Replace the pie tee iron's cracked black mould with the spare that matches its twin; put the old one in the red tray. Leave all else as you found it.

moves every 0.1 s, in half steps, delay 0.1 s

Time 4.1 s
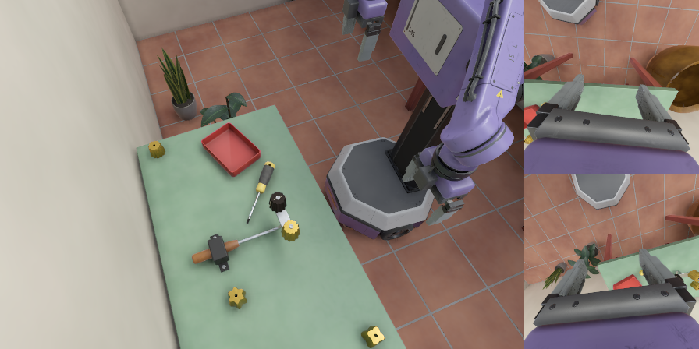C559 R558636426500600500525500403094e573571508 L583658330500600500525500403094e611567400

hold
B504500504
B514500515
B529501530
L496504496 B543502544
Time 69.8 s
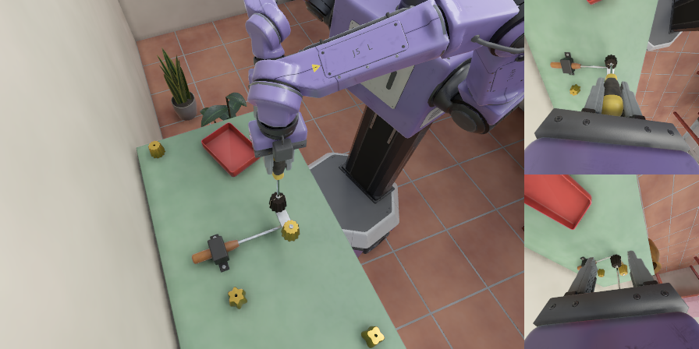C559 R506657381503591458600500508056e487590485 L508643342502600500595498532028e588568357

L500502500500462500500
hold
hold
hold
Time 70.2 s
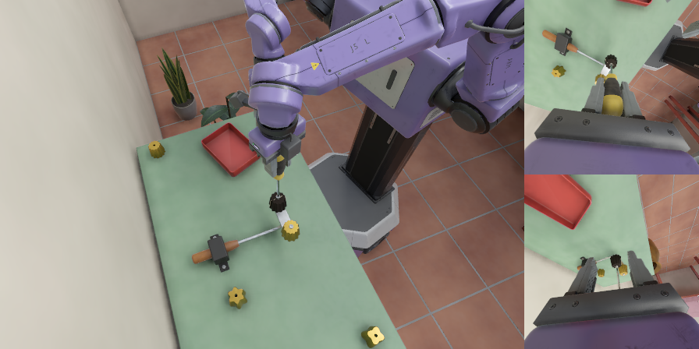C559 R506657381503591458600500508056e487590485 L508643342502600501577498564028e586568362

R500500500500500500508 L502484500
L502466498
L506452492
R502500498502500500500 L509452485500500500500
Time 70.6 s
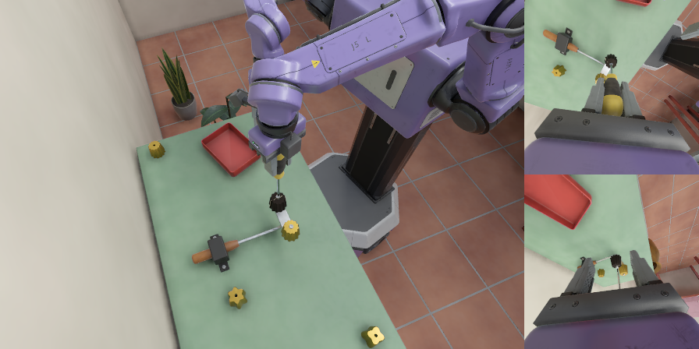C559 R505657381503591458600500508064e487590485 L508642342502600501577498564028e587568362

R501506482506504500500 L513460475
R502512460512510497500 L516468463500498500500
R504520434520516497500e512476395 L523482449e517498475
R507524415526520497500e521480367 L531494436500496500500e520498469
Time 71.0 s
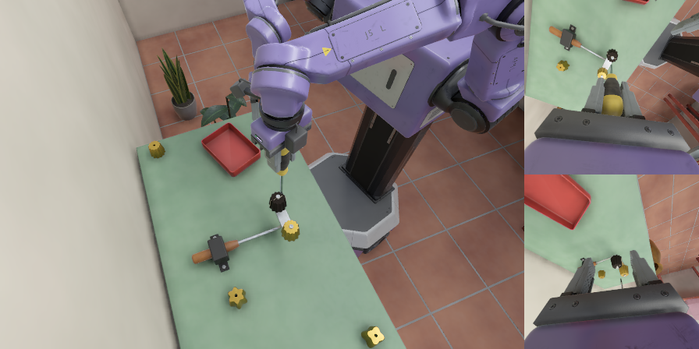C559 R506658379503592461600499505064e488589480 L510633338502600501577498564028e589567361

R509528403530524498500e532490346 L540502418500496500500e524500463
R508530397532526498500 L549504403500494500500e526502459
R508530395532528498500 L554506395500494500500e526504455
R508532397532526496500 L556506391500494498500e525506453
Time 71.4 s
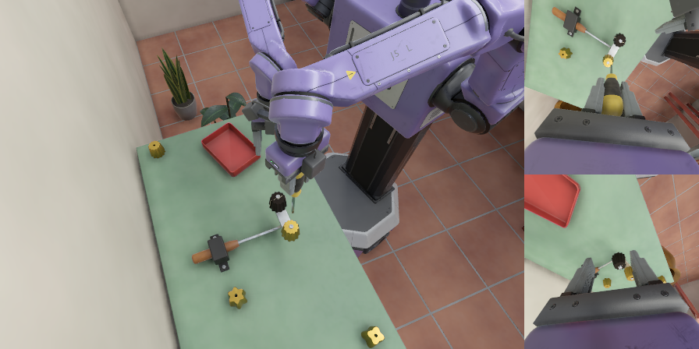C559 R507662362500598479600498491064e493586453 L517632324502600501575498566028e593567354

R507544409528522496500 L556506389500494498500e521510451
R506558426522518499500 L554506389498494500500e519514451
R504572456512512499500 L550506393498494500500
R501578480 L547504403
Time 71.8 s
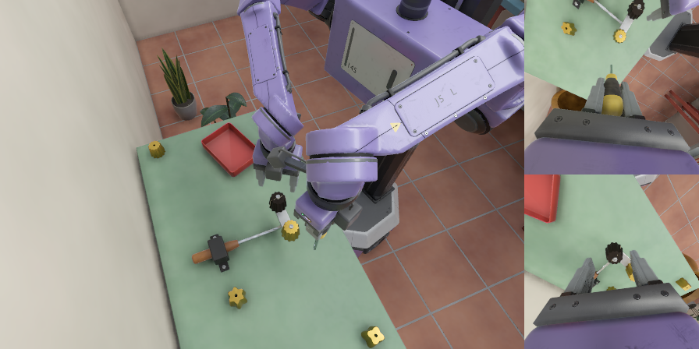C559 R508670345501600498597499476064e502595427 L527634303502600501572498569028e598568345

R500570498500502500500 L540502422498496500500
R498554502 L529502444
R500530502 L516500469
L507498488
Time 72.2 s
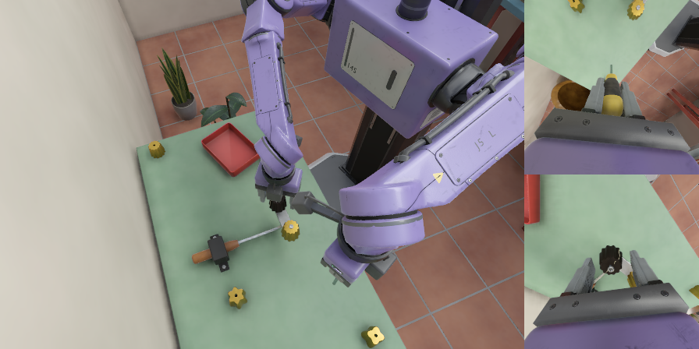C559 R509683342501600500596499473064e504602422 L535635288502600501570498571028e600571339

hold
hold
hold
hold
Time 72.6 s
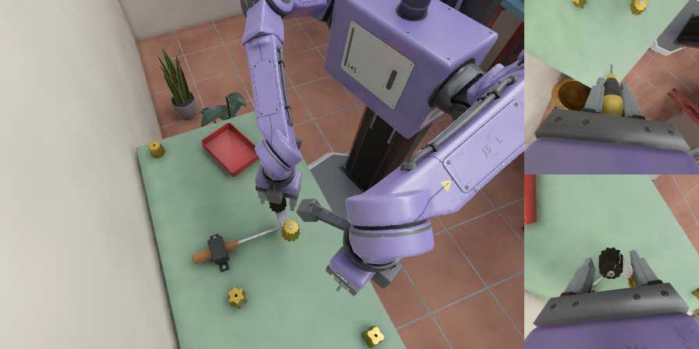C559 R509685342501600500596500473064e504603421 L536635286502600500570499571028e600572338

R500500500
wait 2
R500500500500500500460
R500500500500500500460
R500500500500500500460
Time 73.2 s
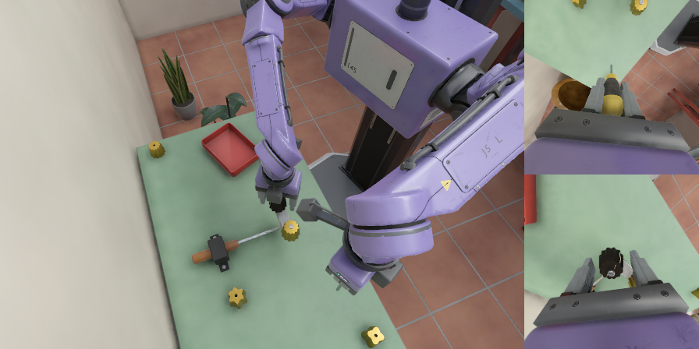C559 R509685342501600500596499473064e503603421 L536635286502600500570499571028e600571338

R500500502500500500490
R500500502500500500490
R500500502500500500490
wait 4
R500480500
R500458500
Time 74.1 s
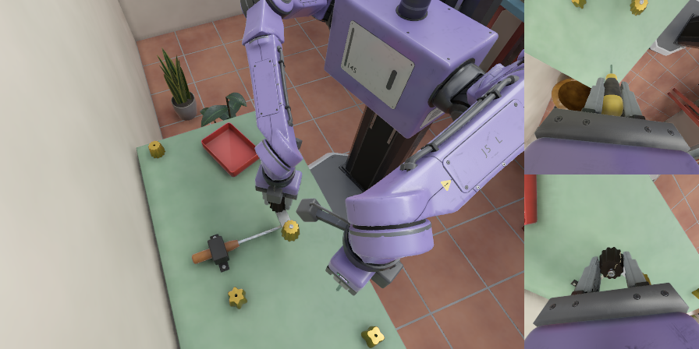C559 R509685342500600500596500473041e504603421 L536635286502600500570498571028e600571338

R500438500
R498434504e501476514
R493436512500502500500e495476520
R487444521500506500500
